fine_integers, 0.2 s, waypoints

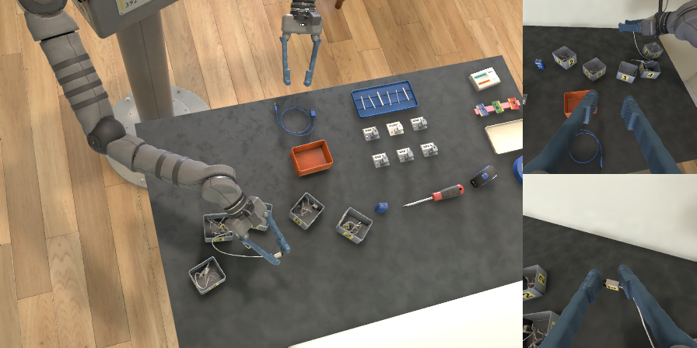R 844 -99 960, 84 18 -51, 21 -98 0, 25. L 519 190 1097, 63 -47 -62, -59 -80 0, 36. Camera 941 -390 2226, -22 28 -93, 60 80 10
84443,-9922,96017,-26341,-2852,-14925,2471,51926,18989,109730,24704,-8154,12060,3596

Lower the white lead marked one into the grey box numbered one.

83223,-10281,103167,-25800,-3107,-15374,0,51920,18998,109736,24722,-8152,12061,3596
